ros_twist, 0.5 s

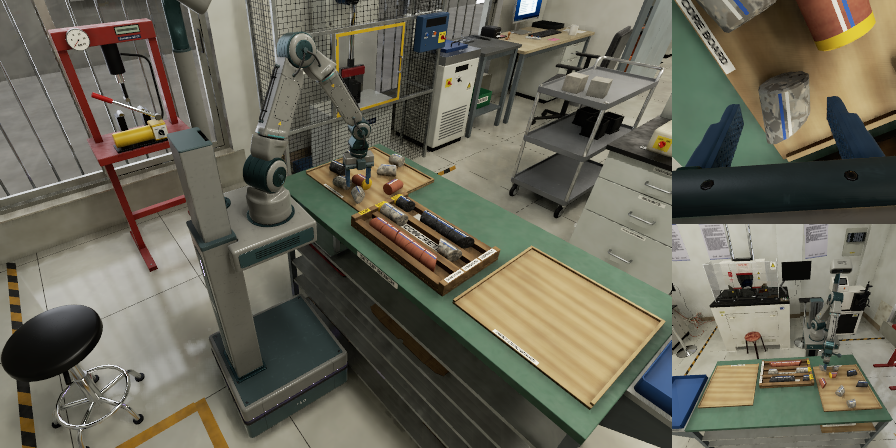R 441 20 85, 0 1 -100, 95 -32 0, 68. Base. Camera -337 -1059 886, 42 68 -60, 84 -54 -1

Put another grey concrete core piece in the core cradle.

twist: {linear: {x: -0.004, y: -0.009, z: -0.017}, angular: {x: -0.01, y: 0.00, z: 0.01}}
gripper: {position: 0.068}
cmd_vel: {linear: {x: 0.000, y: 0.000}, angular: {z: 0.000}}
